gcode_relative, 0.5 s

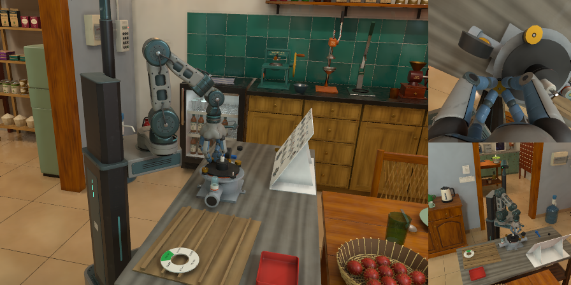R 218 -232 117, 0 0 -100, -91 -41 0, 18, tips 0 -19 155, 19 0 156, 0 19 156, -19 0 156. Base. Camera -637 -1403 705, 56 76 -34, 81 -58 3

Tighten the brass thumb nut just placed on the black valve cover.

G91 G1 X0.0 Y0.0 Z0.0 A-0.1 B0.0 C1.6 S25.2
M100 (thumb) -1.0 -31.7 17.1
M100 (index) 48.9 1.0 37.2
M100 (middle) -3.0 49.1 38.3
M100 (ring) -45.9 1.0 33.3
